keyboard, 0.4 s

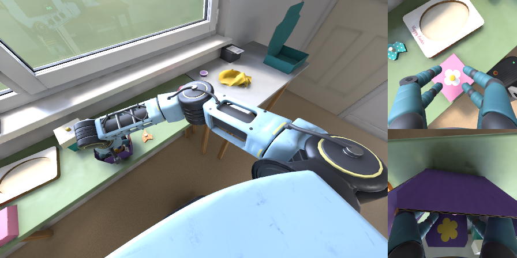R -336 505 258, -25 92 31, -78 0 -62, 57, tips 19 -37 131, 19 37 131, -19 36 131, -19 -36 131. L -631 441 -35, 1 90 43, 100 0 -1, 37, tips 19 26 131, 19 -27 131, -19 -27 131, -19 27 131. Base. Camera 531, 0 82 57, 100 0 0

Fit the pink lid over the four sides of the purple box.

R> r35 x1 L> x1
